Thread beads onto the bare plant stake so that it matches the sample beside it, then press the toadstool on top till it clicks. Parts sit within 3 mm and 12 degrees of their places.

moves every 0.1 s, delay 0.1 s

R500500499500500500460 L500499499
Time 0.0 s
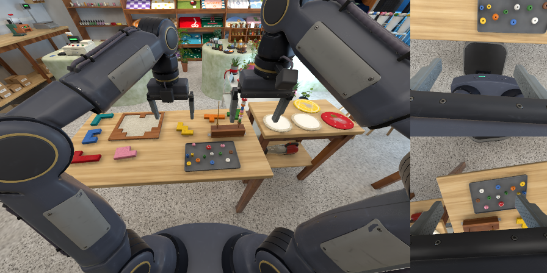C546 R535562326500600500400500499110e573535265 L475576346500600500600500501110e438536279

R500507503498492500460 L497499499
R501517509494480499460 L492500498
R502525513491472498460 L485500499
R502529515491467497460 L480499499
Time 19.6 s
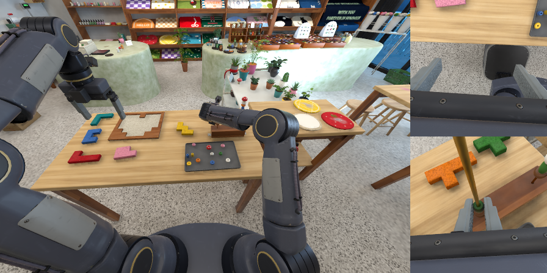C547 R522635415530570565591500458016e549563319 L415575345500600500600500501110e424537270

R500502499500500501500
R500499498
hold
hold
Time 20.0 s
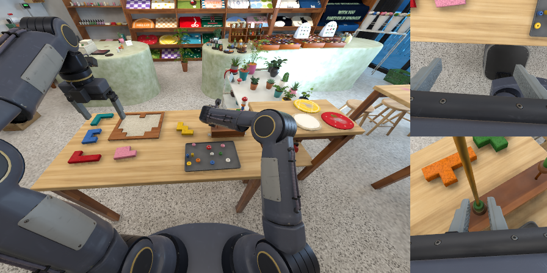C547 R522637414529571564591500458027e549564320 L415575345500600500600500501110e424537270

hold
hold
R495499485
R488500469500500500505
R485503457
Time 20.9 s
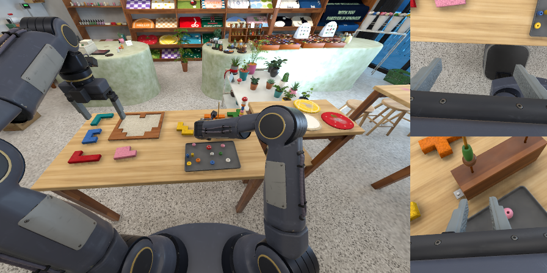C547 R515642390529571565591501459032e547556312 L415576345500600500600500501110e424537270

R494523455e490497495
R496526464e488502501
R498524478e489506505
R500515489
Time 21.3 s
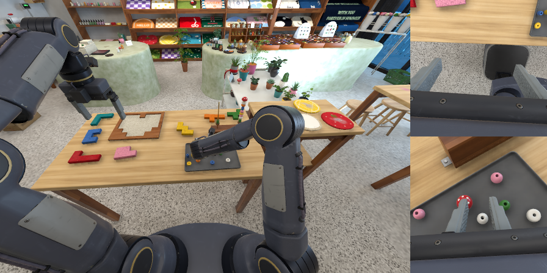C546 R513652374529570565591500459032e544554310 L415576345500600500600500501110e425537270

hold
hold
R500499499
R500501499
R500509499
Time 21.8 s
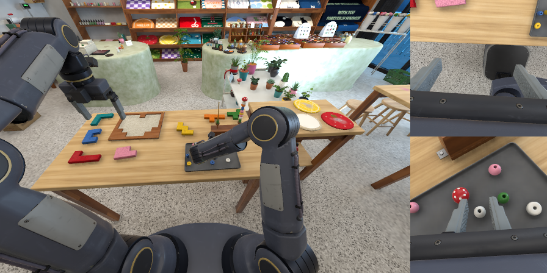C546 R512655372529571564591500458032e542555311 L415576345500600500600500501110e424537270

R501517500
R501520500
R501518499
R501511499
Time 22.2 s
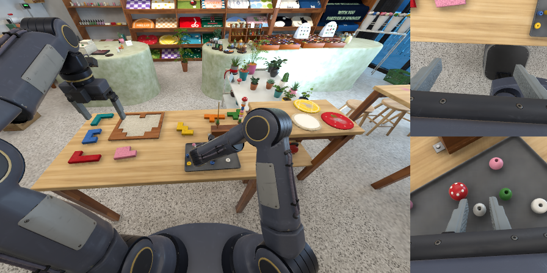C547 R512661372529571564591500458032e540558314 L415576345500600500600500501110e424537270

hold
hold
R501499499500500500484
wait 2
R500499499
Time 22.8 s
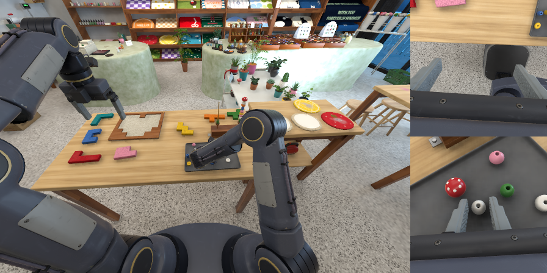C546 R512664372529571564591500458032e538560315 L415576345500600500600500501110e424537270

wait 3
R501499499500500500493
R501499499500500500504
hold
hold
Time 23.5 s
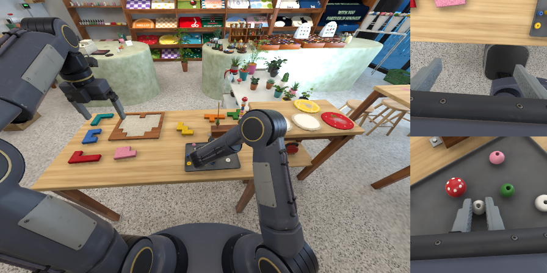C546 R512663372529571564591500458020e538560315 L415576345500600500600500501110e424537270

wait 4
R501485499
R501470500
R501459505
R502455511
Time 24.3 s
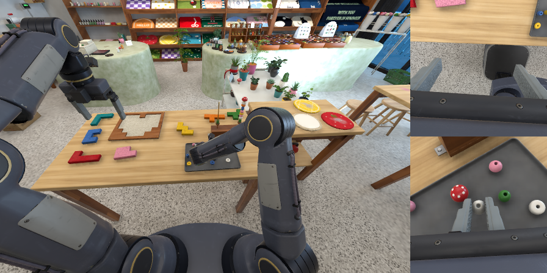C546 R512655372529571564591500458020e541556312 L415576345500600500600500501110e424537270

R504455518
R505455523
R505458525
R504457527
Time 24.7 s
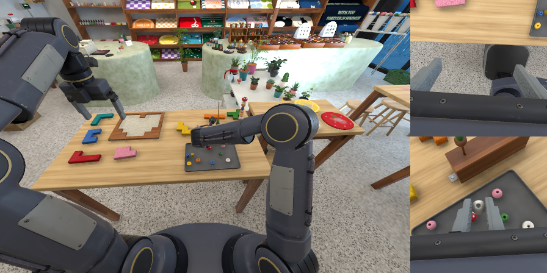C546 R514636381529571564591500458020e547550306 L415576345500600500600500501110e424537270

R505459526e510500500
R505457526
R505459526
R504458526
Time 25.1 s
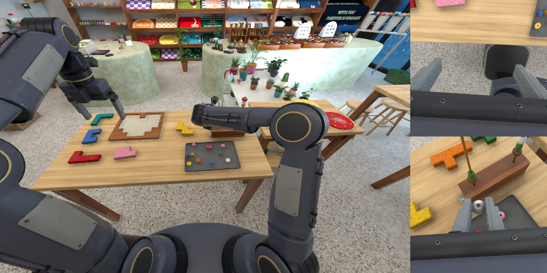C547 R515621391529571564591500458020e552549305 L415576345500600500600500501110e424537270

R505458527
R506460527
R506470522
R506479517
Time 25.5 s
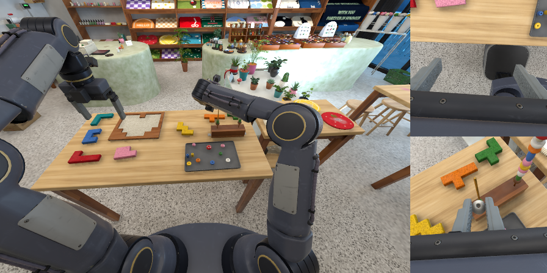C547 R518601404529571564591500458020e551550307 L415576345500600500600500501110e424537270

R504489510
R502496503
hold
hold
R504499505
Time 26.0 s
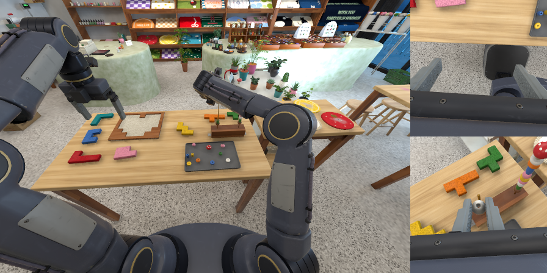C547 R519598408529571564591500458020e550552309 L415576345500600500600500501110e424537270

R507499511
R507501512
R505501510
R504502506
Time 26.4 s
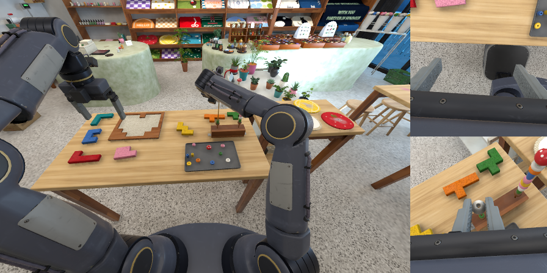C547 R521598412530571564591500458020e550554311 L415576345500600500600500501110e424537270

R502503502
R502503500
R501504499
R501503499
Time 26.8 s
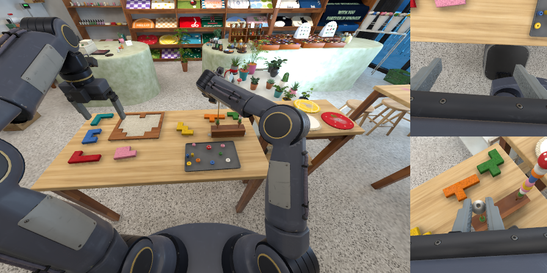C547 R521599414529571564591500458020e549555312 L415576345500600500600500501110e424537270

hold
hold
hold
R501513499
R501528499
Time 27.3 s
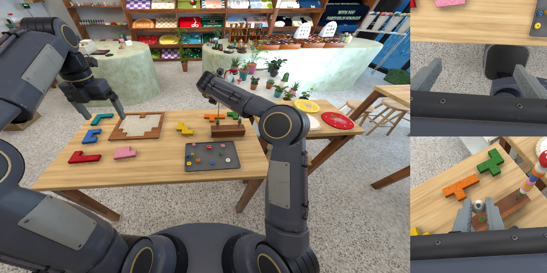C547 R521600414529571564591500458020e550555312 L415576345500600500600500501110e424537270

R502539500
R501543500
R501544499e501511510
R501542499e500512511
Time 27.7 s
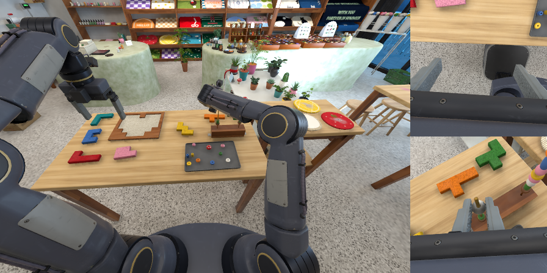C547 R522615414530571564591500458020e550558314 L415576345500600500600500501110e424537270

R501534499
R501524499500500500514
R501512499500500500512
hold
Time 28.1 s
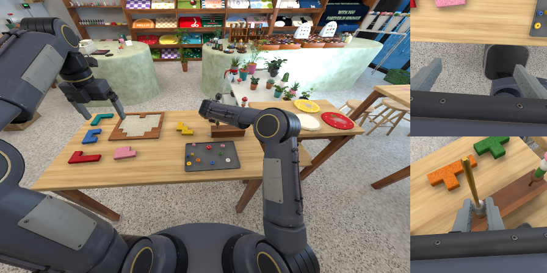C547 R522631414530571564591500458020e549562318 L415576345500600500600500501110e424537270

hold
hold
hold
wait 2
R495499487
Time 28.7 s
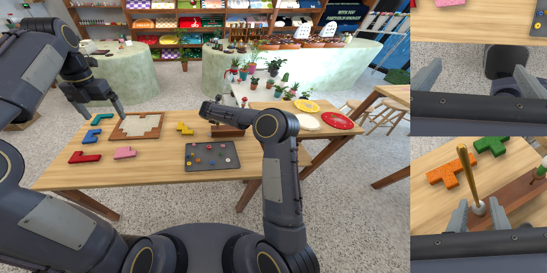C547 R522632415530571564591500458032e549562318 L415576345500600500600500501110e424537270

R491500474500500500504
R494506465
R502514462
R511522464
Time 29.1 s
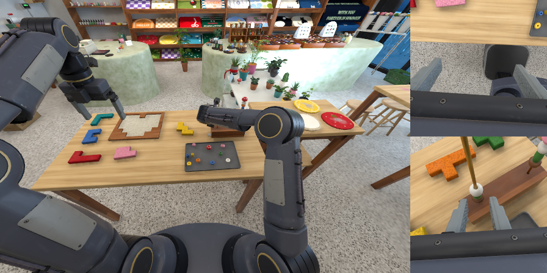C547 R520633406530571564591500458036e549558314 L415576345500600500600500501110e424537270

R519527469
R521532474
R518534478e505504503
R512530484e502507507
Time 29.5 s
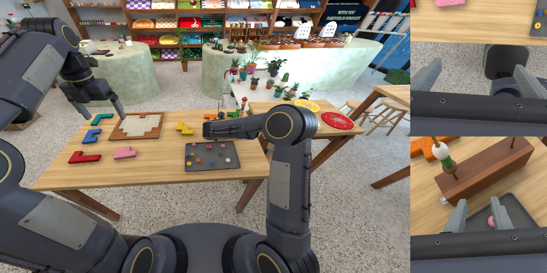C546 R526644392530571564591500458036e551554311 L415576345500600500600500501110e424537270

R508524489500500500500
R504513495
hold
hold
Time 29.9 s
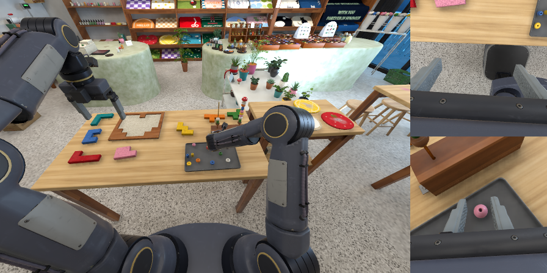C547 R529654388529571564591500458036e551556313 L415576345500600500600500501110e424537270

hold
R501508500
R502518500
R502521500
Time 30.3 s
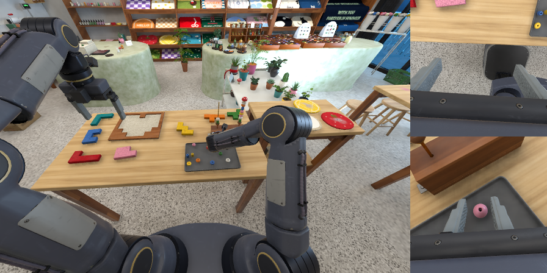C546 R529657388530571564591500458036e551557314 L415576345500600500600500501110e424537270

R501518499
R500510499
hold
hold
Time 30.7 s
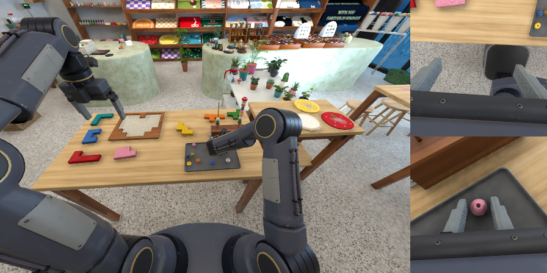C547 R530664388530571564591500458036e549561317 L415576345500600500600500501110e424537270

R500499499500500500484
hold
hold
R501499499
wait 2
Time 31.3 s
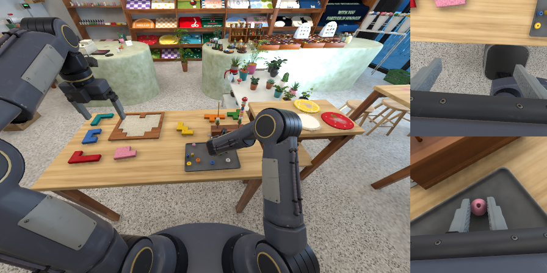C547 R530664388530571564591500458025e549561317 L415576345500600500600500501110e424537270

hold
R500499499500500500492
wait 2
R501484499
R500468500
R498456503
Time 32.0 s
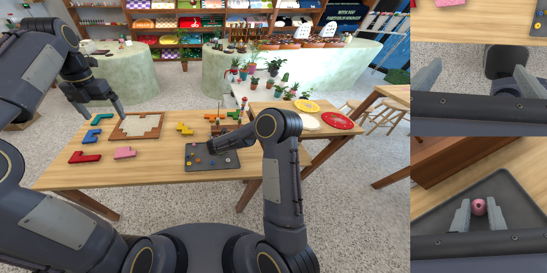C547 R530661388530571564591500458025e550560316 L415576345500600500600500501110e424537270

R495451507
R492449510
R489449513
R490452515
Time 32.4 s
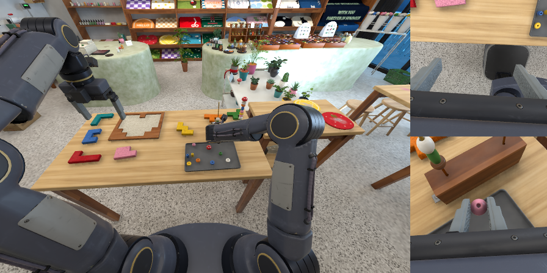C546 R527641391530571564591500458025e553552308 L415576345500600500600500501110e424537270

R489451516
R489450515e501499498
R488451515
R489452516
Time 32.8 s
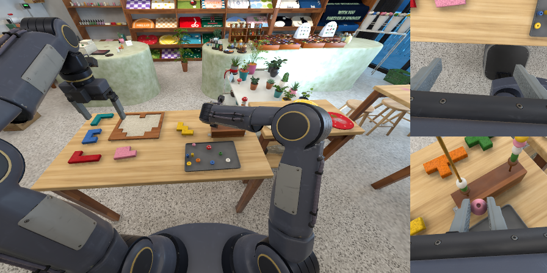C547 R523623397530571564591500458025e554550306 L415576345500600500600500501110e424537270

R490453517
R495463516
R499473514
R501486508
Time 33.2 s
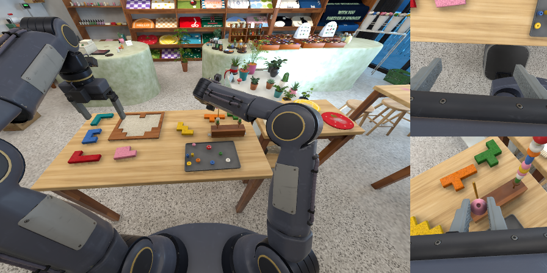C547 R518601405530571564591499458025e551551307 L415576345500600500600500501110e425537270

hold
hold
R501499499
R501499500
R504499506
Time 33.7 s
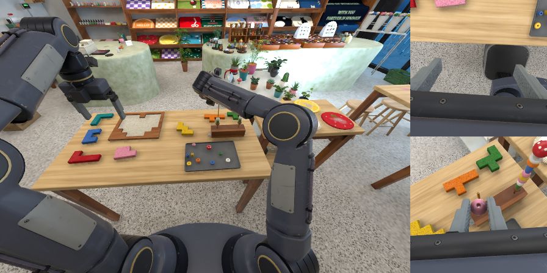C547 R518598407530571564591500458025e550551308 L415575345500600500600500501110e424537270

R507500512
R507501513
R506501511501500501500
R505502506
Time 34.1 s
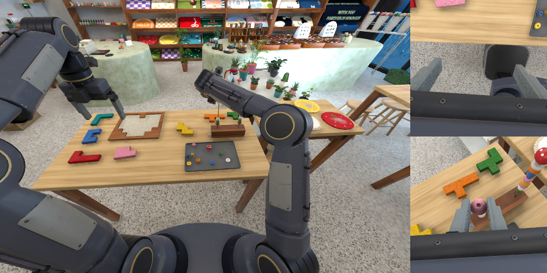C547 R520598412530571564591499458025e549554310 L415576345500600500600500501110e424537270

R503503502
R501504500
R500505499
hold
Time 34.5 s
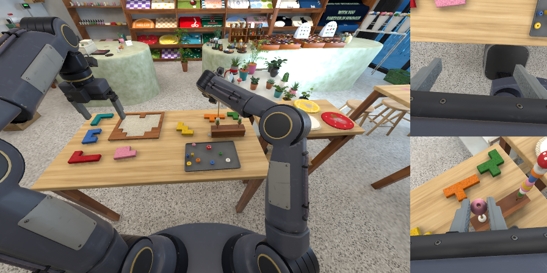C547 R521599414529571565591501458025e549555312 L415575345500600500600500501110e424537270

hold
hold
hold
R501511499
R501523499
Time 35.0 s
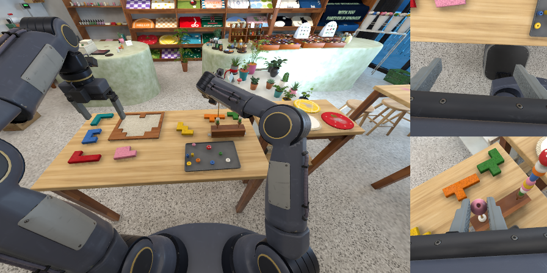C547 R521600414529571565591500458025e549555312 L415576345500600500600500501110e424537270

R502533500
R502537500
R502538499
R501535499500500500504
